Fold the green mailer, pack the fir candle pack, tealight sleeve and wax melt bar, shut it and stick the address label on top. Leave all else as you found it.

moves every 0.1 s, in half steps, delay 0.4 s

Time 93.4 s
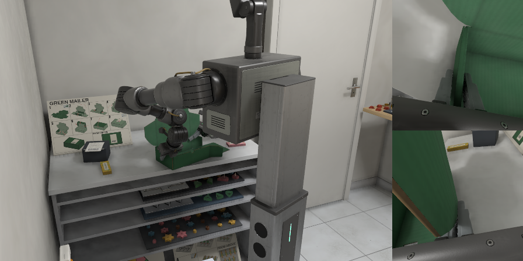C520 R485668672424540448443500582003e584594697 L457675626463576553582499558024e428589581

L497502503
hold
hold
hold
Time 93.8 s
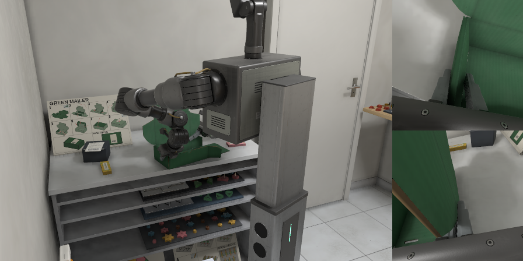C520 R485668672423540450445500584003e585594697 L457674625462573557583500556025e428590581

L499510502498500501494
L499516502
L497516505
L495514512499498498491
L496508514500498500490
L500506513
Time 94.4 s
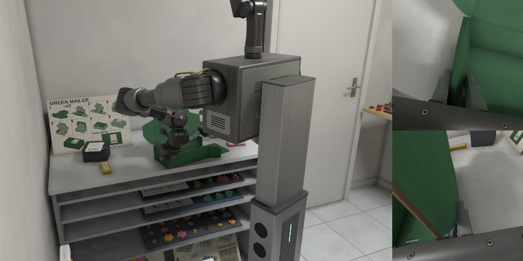C520 R485668672423540450445500584003e585594697 L457674625462573557583500556025e428590581

R504524505 L502504512500500500500
hold
hold
hold
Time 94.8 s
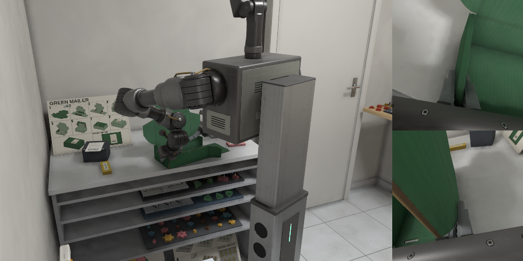C520 R486668672423540450445500584003e585594697 L456676625461573556583500556010e428590580

hold
hold
hold
R501524504 L497508511
L495514512
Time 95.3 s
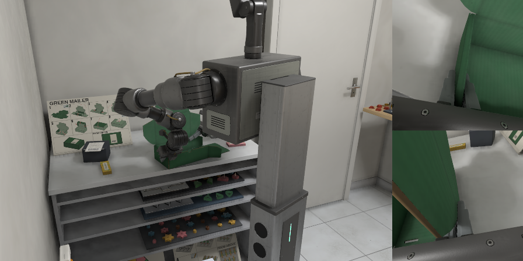C520 R486668672423540450445500584003e585594698 L456676625462573556583500556010e428590580

R503524503 L495518512499500498500
R504524501 L495524512497500497500
L497528511494500495500
R506524498 L497532509492500494500e496504495
R506524498 L498534507489500493500e499512490
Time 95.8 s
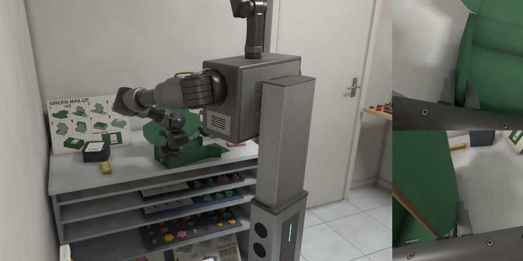C520 R486668672423540450446500584003e585594697 L455677626462573557583500556010e427590580

R504524499 L500536506488500493500e497520489
hold
L498528507
hold
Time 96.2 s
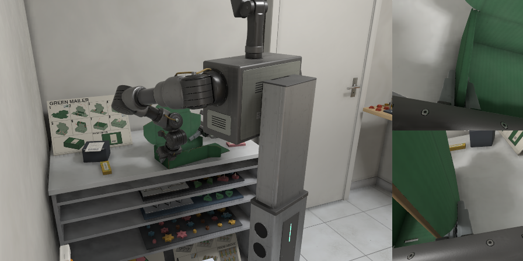C520 R486668672422540451446498584003e585594697 L455679626464576554583500556010e426588579

hold
L498530507498500499500
L498534507494500495500
L500538506490500495500
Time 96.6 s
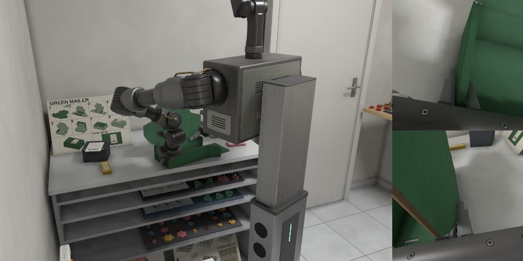C520 R486668672422540451446498584003e585594698 L455680626467580550583500555010e425589578

R504524499 L500540506489500493500
L498538507
hold
hold
R505520490498498494531 L495536510498498501495
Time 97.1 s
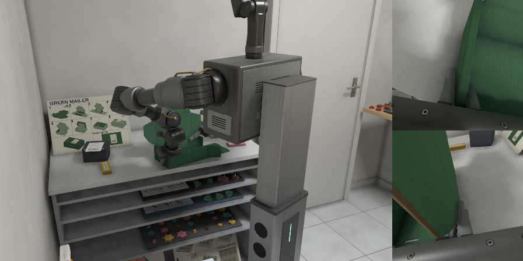C520 R486668672422540451446498584003e585594697 L456681625469583547583500555010e425588578

R510512484 L495536510498498501495
R523490493 L495534510498498501495
R528460523
R528446550498502494500
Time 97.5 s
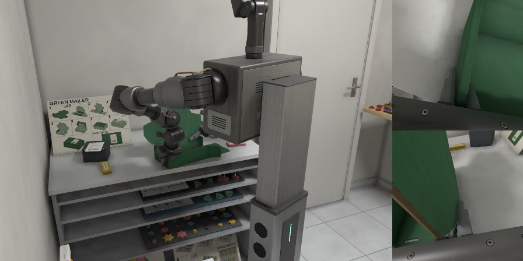C520 R486668672422540451446498584003e585594697 L456681625471584545583500555010e424587577

R515452562495504491500
R492468569490506486500
R475486570487512483476 L494532508
R494500556478522475500
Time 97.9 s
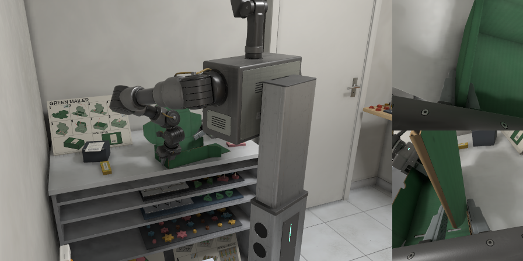C520 R492663672423542451446499584034e590591699 L456681625471584545584500554009e424587577

R529506541467536466500
R562508538457548455500e560476505
R569512535449556449484e568470502
R552514526447562449500
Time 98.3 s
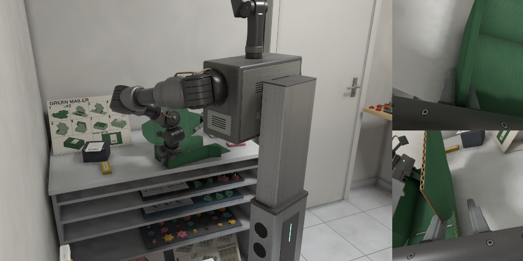C520 R491657684425545452451510587034e592584701 L456681625471585545583500555009e424587577

R529516514448566453500
R514516506451570456500
R509520503453570456500
R497520503456566459500
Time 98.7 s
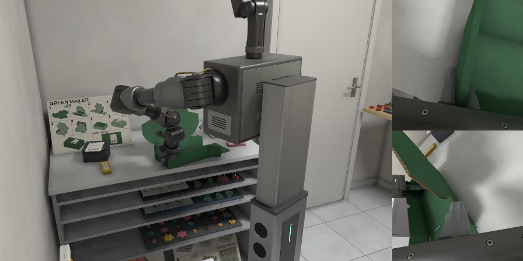C520 R503658690425555462489546588000e601580701 L456681625471585545583500555009e424587578

R482520503462558464500
R459518502477536478500
R443518498e440504503
R444532496497502497500
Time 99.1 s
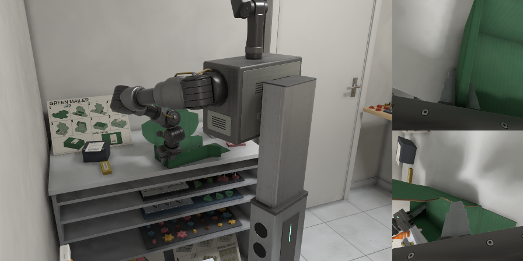C520 R507660690429567477542566562000e607579701 L456681625471585544583500555009e424588578

R461546489499500498500
R501548468505504496500
R534536446513508496500
R526524421526514490500
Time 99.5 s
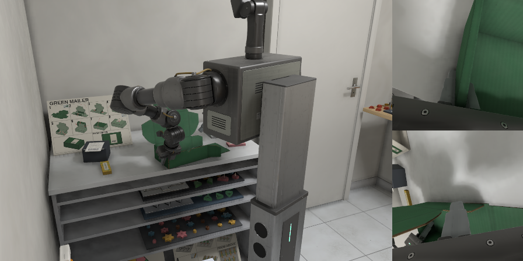C520 R500663689434572482562567541000e600579701 L456681625471585544583500555009e425588578

R494516412537516485500
R457514415540516486500e379514489
R437520431536514489500
R429520459525510492500
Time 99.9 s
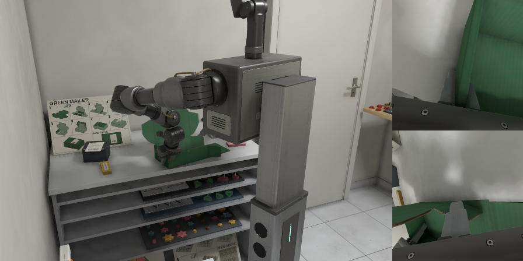C520 R501670681435575488565563543000e597584701 L456681625471585545584500555009e425587578

R428518482515506495500
R432512504
R441508514
R461504516499500498500
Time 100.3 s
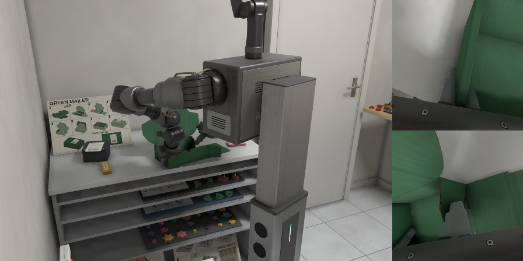C520 R494673666441580514574546549000e580587699 L456681625471585545583500555009e424587578

hold
hold
hold
hold
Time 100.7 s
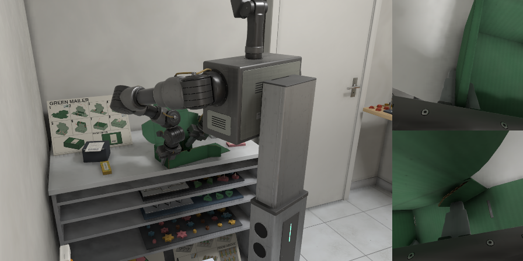C520 R483674665443580519576543550000e564589694 L456681625471585544583500555009e425587578

hold
hold
R494506506
hold
hold
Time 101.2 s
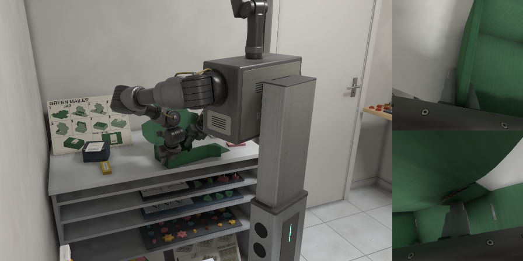C520 R482674666443580519576542550000e563588694 L456681625471585544583500555009e425587578

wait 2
R499502504
R518494497499498496500
R541480490495496491500
R552456491492494486500e515442516
R556436493490494482500e512418519
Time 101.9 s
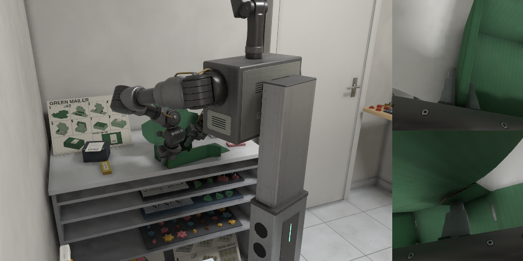C520 R482674666443580519576542550000e563589694 L456681625471585544583500555009e425588578

R566438484492494481500
R581456469492494480500
R594474459491494478500
R594486451491494478500e494458500
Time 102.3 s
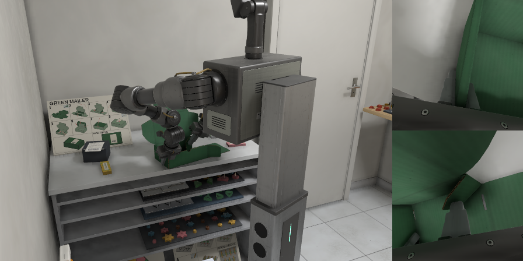C520 R489670664446583515576540550000e566584696 L456681625471585544583500555009e425587578

R582500433494494481500
R567510417495496485500
R550516412496498487500
R537520424497498489500
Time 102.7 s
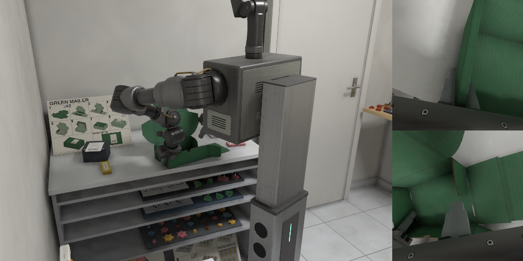C520 R504659658456589509579534552000e568571698 L456681625471585544583500555009e425587578

R522534456
R509548487
R502558508
R501556516
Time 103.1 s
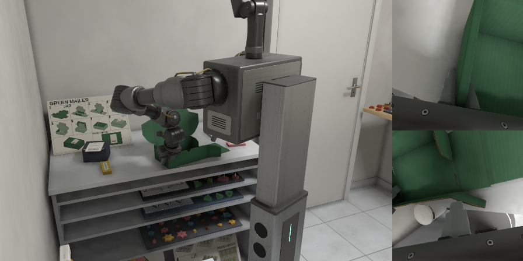C520 R518660643464593505580528553000e557568695 L456681625471585544583500555009e425587578

R500540540e573538528
R498522568e597510537
R482512585
R461510585
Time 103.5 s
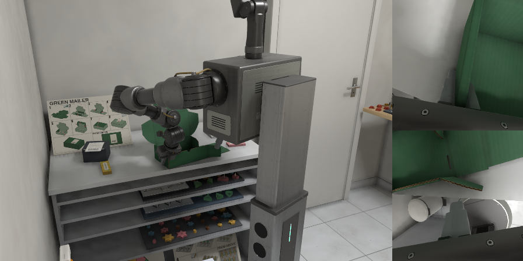C520 R522667637467594504581526553000e552577692 L456681625471585544583500555009e425587578

R431510569498500499500
R410512546496498495500
R403516511490496488500
R413518482485496484500e418496472
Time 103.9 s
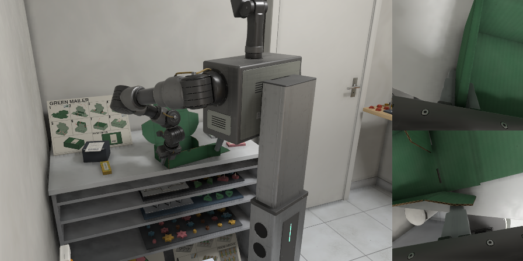C520 R522673647467594504581525553000e568581697 L456681625471585544583500555009e424587578

R437518458480494481500e424502469
R461516447477494480500e437504471
R481514443477494480500
R491512450478494484500
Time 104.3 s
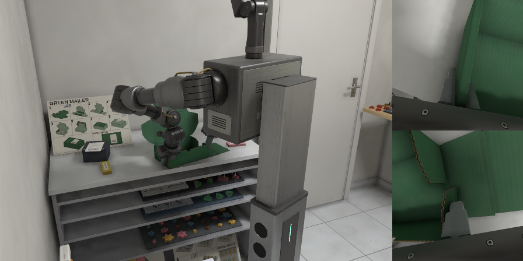C520 R508675655471596501581524554000e565580696 L456681625470585544583500556009e425588578

R495508470486496490500
R496504495
R498488520507502504500
R497470545518504511500
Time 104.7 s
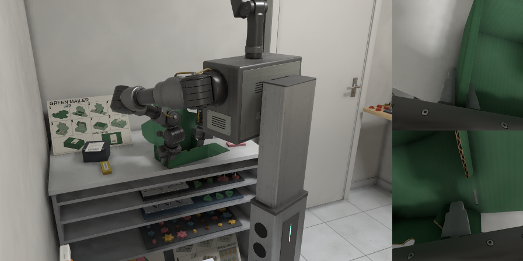C520 R499677646483598486582521554000e552581691 L456681625470585544583500556009e425588578

R502444560524506516500
R509432564523506514500
R526440565516504506500
R545462566507502496500
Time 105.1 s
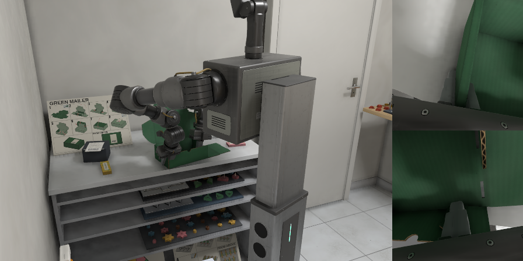C520 R499678642488597481582521554000e550581690 L456681625471585545584500555009e424587578

R564492573503500489500e565472528
R575514582502500485500e568484525
R580526584501498483500e569494521
R580528584501498483500e571498520
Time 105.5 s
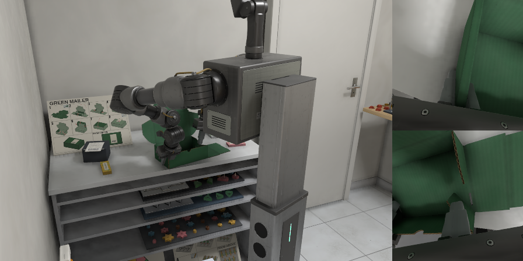C520 R502665654478598497582520554000e557571694 L456681625471585545584500555009e424587578

R580526584501500483500
R579528582501500483500
R566522574502500485500
R554520561500500487500
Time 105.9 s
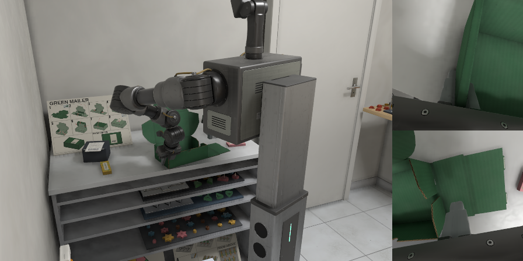C520 R516665668486599499583512555000e570567699 L456681625471585545584500555009e424587578

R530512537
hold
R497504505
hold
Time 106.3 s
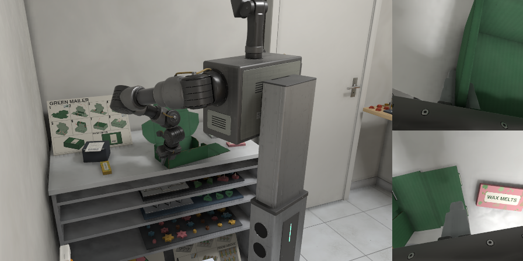C520 R532669683496600500584503555000e582567702 L456681625471585545583500555009e424587578

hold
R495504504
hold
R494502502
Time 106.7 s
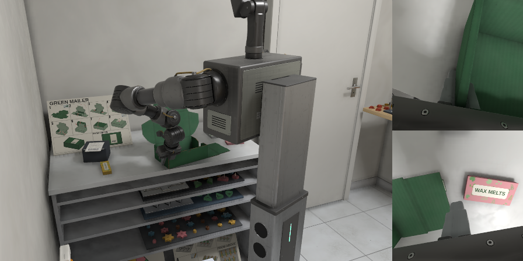C520 R537670687499600500584501555000e585568702 L456681625471585544583500555009e424587578

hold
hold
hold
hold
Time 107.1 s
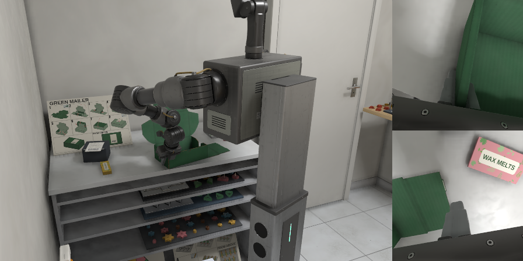C520 R537670687499600500584501555000e585568702 L456681625471585544583500555009e424587578

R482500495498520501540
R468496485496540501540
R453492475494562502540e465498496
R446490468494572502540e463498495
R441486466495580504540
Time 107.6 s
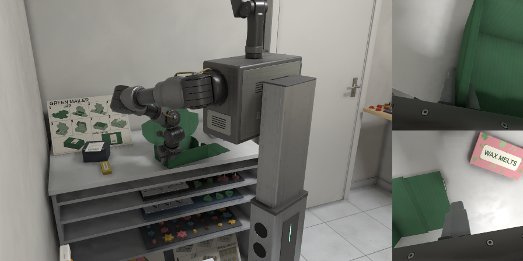C520 R537670687499600500584501555000e585568702 L456681625471585544583500555009e425587578

R441484464493582504534
R438482462490582503500
R435482459490582503500
R428478457490582501500
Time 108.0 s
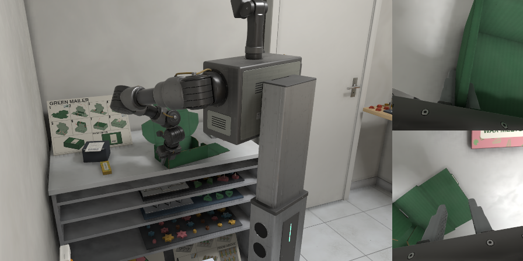C520 R528668681497600498599503515045e580568701 L456681625471585544583500555009e425588578

R423478454490582501500
R418488456487578500500e437504479 L495532504
R419502460487572500500
R439516472492552500500
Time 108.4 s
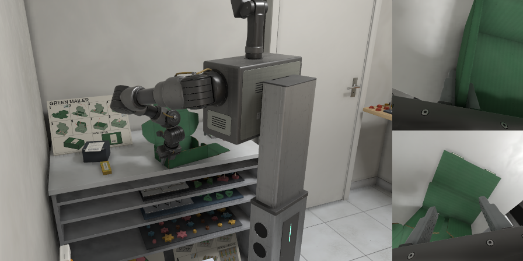C520 R517664673492600496592505461072e573569700 L456681625471585544583500555009e424588578

R466524483496528499500
R489524491498512501500
R502522491
R506520492
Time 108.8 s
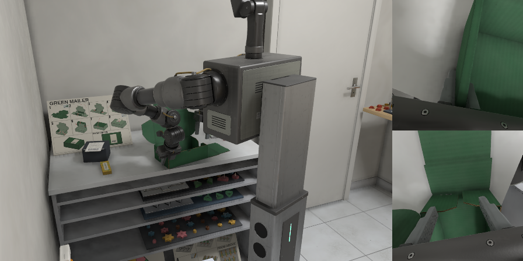C520 R502661664489599493561501421072e561571696 L456681625471585544583500555009e425587578

R503520495
R501518498
hold
hold
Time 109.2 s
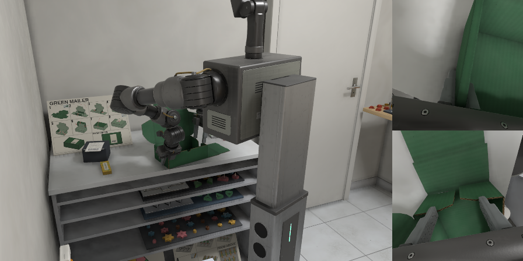C520 R501665661488599493554501416072e557575694 L456681625471585544583500555009e425587578

R501518498 L495520506501500502500
R501520498 L495510506501500502510
L497504505
L497500505
hold
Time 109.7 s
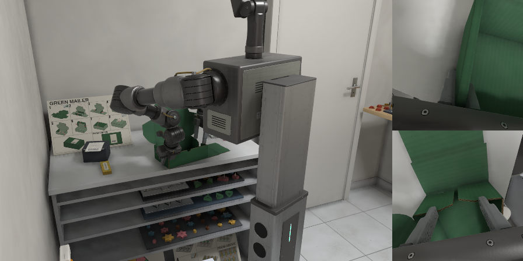C520 R501665660487599494554501416071e558575694 L456681625471585545583500555009e424587578

L496498507
L491490513498500499500
L486482521492500494500
L481486527487500491500
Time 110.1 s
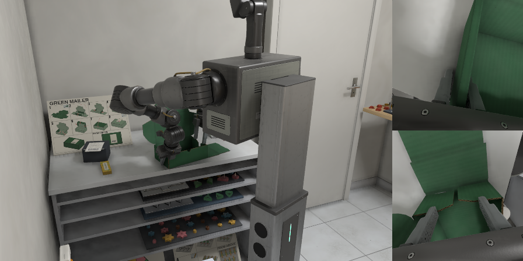C520 R501665660488599493554501416071e558575694 L456681625471585545584500555019e425587578

L480494529485500492500
L483502526488500493500
L487506519492500494500
L493506511
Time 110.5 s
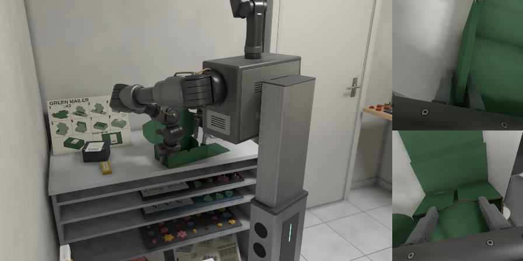C520 R501665660488599493554501416071e558575694 L455679627472586543584500555019e424585578

L495504504
hold
L498502501500500500490
hold
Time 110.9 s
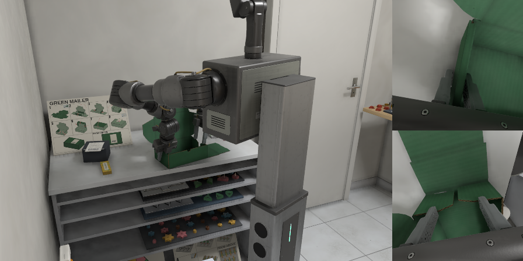C520 R501665660487599493554501416071e558575694 L453678632476590536584500555019e424582579

hold
L499502502
hold
hold
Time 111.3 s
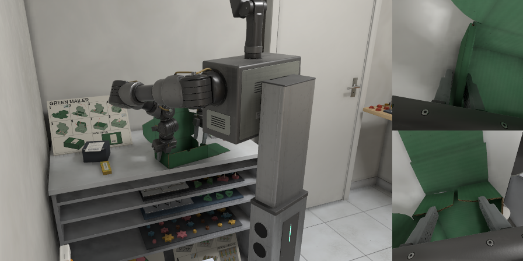C520 R501665660488599493554501416071e558575694 L452678632477590536584500555014e424582578

L499504502
L499510502502500501500
R504522499 L499518502506500505500e505512503
L498524501508500506500
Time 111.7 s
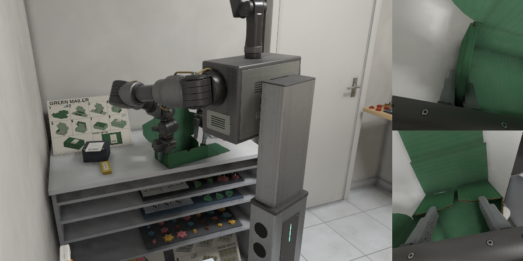C520 R501665660488599493554501416071e558575694 L452678632477590536584500555010e424582578

L500530500508500506500
L500534500508500506500
L499538498
hold
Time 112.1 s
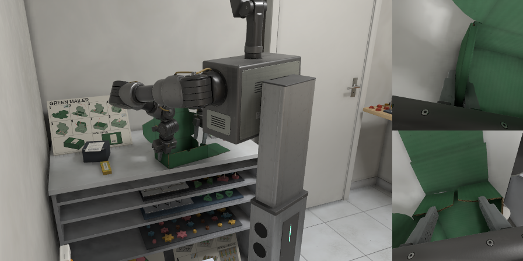C520 R501665660487599493554501416071e558575694 L452679632475590537584500555010e424582579

L500536500510502505500
L500536500
hold
hold
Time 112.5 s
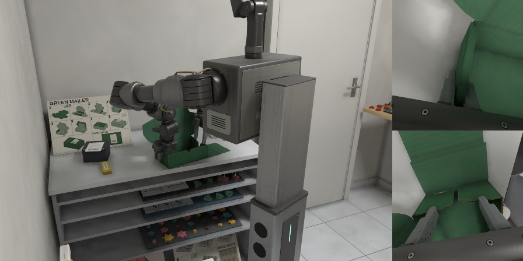C520 R501665660487599493554501416070e558576694 L452679632474589538583500555010e424583579

hold
hold
R502496508499496498460 L500530500510502505500
R508476514501488498460 L500526500
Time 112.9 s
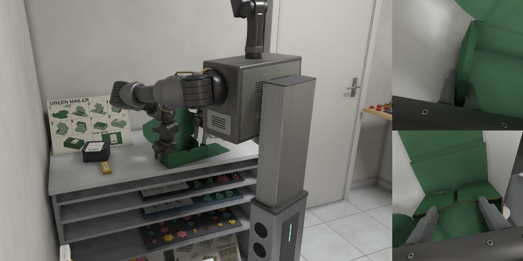C520 R501665660487599493554501416070e558576694 L452680632475589537583500555010e424583579

R527470525506464498460 L499526502510502505500
R552480532510438499460 L499524502
R568498538512424498460e554472521
R570508544510420499500e554476519
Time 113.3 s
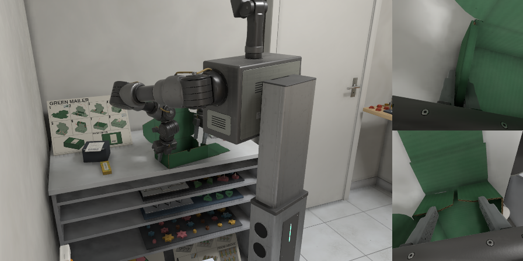C520 R501665660488599492555500416071e558575694 L452680632476590537583500555010e424583579

R565516549510420497500
R561522550510420497500
R558526553510418497500 L499524502511500507500
R558530553507418496500
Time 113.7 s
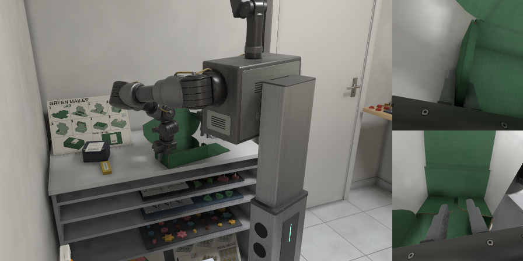C520 R510661665491599494580504440031e565570697 L452680632476590537584500555010e424583578

R555528557506418494500
R553526557506420494500
R545522551505430496500e533494505
R536518541503444497500
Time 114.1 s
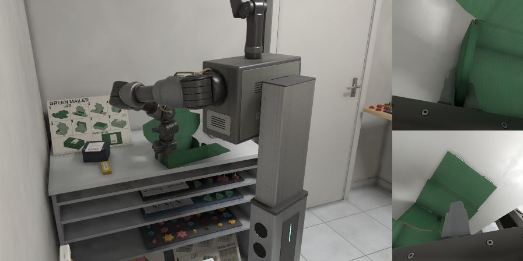C520 R523665674494600497599505490000e575568700 L452680632476590537584500555010e424583579

R520510525501466498500
hold
hold
hold
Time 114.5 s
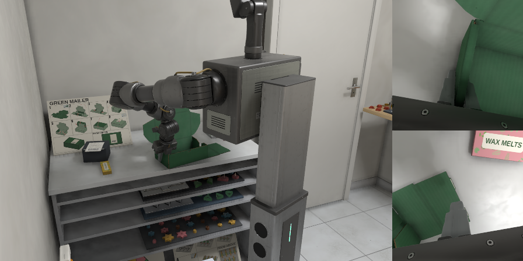C520 R533670685499600499591501542000e583568702 L452680632476590537584500555010e424583579

hold
hold
R498500501
hold
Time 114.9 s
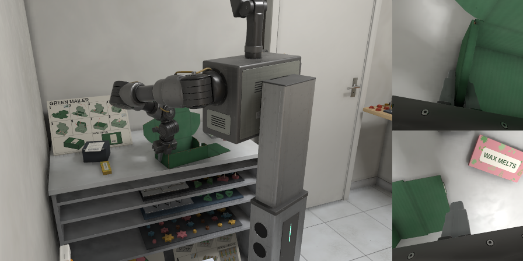C520 R536671688500600500584500555000e585568702 L452680632476590537584500555010e424583579

R498500501
R498500501
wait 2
R496522499
R494542495
R493556492500502500500
R491556492
R492546494
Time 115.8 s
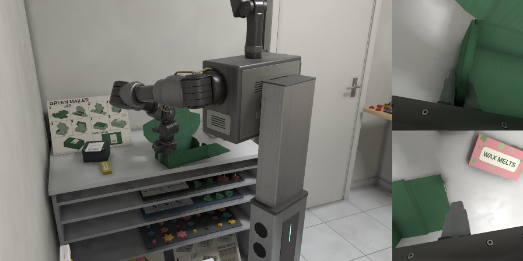C520 R537670687500600500584500555000e585567702 L452680632476590537584500555010e424583579

R493534496
R486518494
R482506489
R481488491
